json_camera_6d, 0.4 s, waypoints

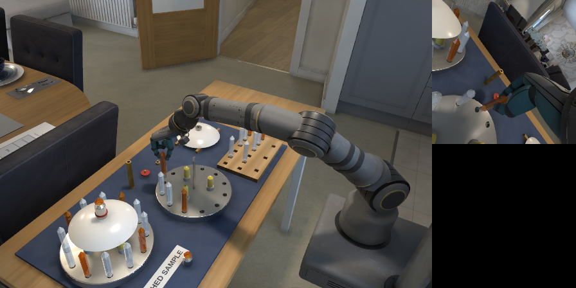R -161 37 1040, -3 81 59, -96 -20 22, 5, tips 13 26 104, 13 51 106, 6 37 53. Base. Camera 1607, 4 -81 -59
{"arm": {"position": [-0.161, 0.037, 1.040], "rotation": [-0.293, 0.557, -0.777, -0.955, -0.199, 0.218], "gripper": 0.005, "thumb": [0.013, 0.026, 0.104], "index": [0.013, 0.051, 0.106], "middle": [0.006, 0.037, 0.053]}, "base": [0.000, 0.000, 0.000]}

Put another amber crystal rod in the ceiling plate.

{"arm": {"position": [-0.164, 0.052, 1.050], "rotation": [-0.293, 0.556, -0.778, -0.955, -0.201, 0.216], "gripper": 0.000, "thumb": [0.014, 0.035, 0.102], "index": [0.015, 0.043, 0.103], "middle": [0.006, 0.037, 0.053]}, "base": [0.000, 0.000, 0.000]}
